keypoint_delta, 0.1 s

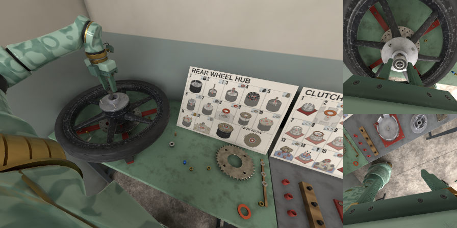R 522 188 -167, 0 100 1, 82 1 -57, 110. L -269 316 481, 0 100 0, 91 0 -42, 39. Base. Head 35 45. Camera 529, 0 71 71, 100 0 0

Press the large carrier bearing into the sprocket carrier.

R500500500 L498504497493501502508501495 B500500500 E499500
